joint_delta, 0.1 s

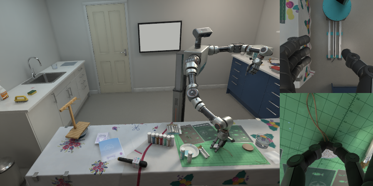R joints 22 53 -14 44 -122 74 -88, 476 -674 62, 0 0 -100, -52 -85 0, 0, tips 0 -8 146, 23 95 135, 0 3 147, -23 95 135. L joints 96 29 -95 64 -61 100 154, 577 150 452, -37 -21 -90, -46 89 -2, 59, tips 0 39 145, 23 -38 147, 0 -38 147, -23 -38 147. Torso joints 828. Base. Camera 495 -1879 1081, -49 75 -44, 85 52 -5

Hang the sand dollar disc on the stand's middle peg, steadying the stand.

R481543505586533558561500t500522488i500493505m500466477r500493505 L490455510472501469501529t500516500i500485500m500485500r500485500 B500500500
